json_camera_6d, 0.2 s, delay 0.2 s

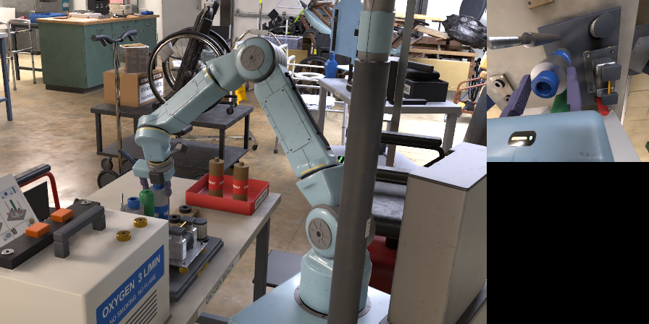R -208 80 1447, 8 79 61, 95 13 -29, 57. Base. Camera 735, 4 -95 -32
{"arm": {"position": [-0.208, 0.080, 1.447], "rotation": [0.308, -0.601, 0.737, 0.948, 0.132, -0.289], "gripper": 0.057}, "base": [0.000, 0.000, 0.000]}

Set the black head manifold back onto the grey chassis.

{"arm": {"position": [-0.206, 0.032, 1.425], "rotation": [0.315, -0.592, 0.742, 0.946, 0.129, -0.298], "gripper": 0.056}, "base": [0.000, 0.000, 0.000]}
